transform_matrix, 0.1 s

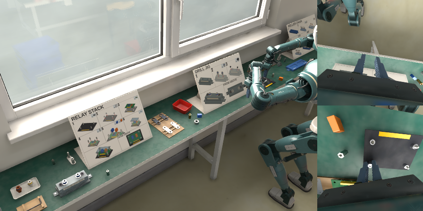R 473 -105 31, 1 1 -100, -34 94 1, 12. L 301 320 131, 0 0 -100, 6 100 0, 28. Base. Camera -556 1715 1229, 63 -48 -61, -61 -79 0
right matrix: -0.941 -0.338 0.006 0.473 -0.337 0.941 0.009 -0.105 -0.009 0.006 -1.000 0.031; gripper: 0.012
left matrix: -0.998 0.064 -0.005 0.301 0.064 0.998 0.005 0.320 0.005 0.005 -1.000 0.131; gripper: 0.028
base: 0.000 0.000 0.000

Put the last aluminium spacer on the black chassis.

right matrix: -0.941 -0.337 0.006 0.473 -0.337 0.941 0.008 -0.105 -0.009 0.006 -1.000 0.024; gripper: 0.007
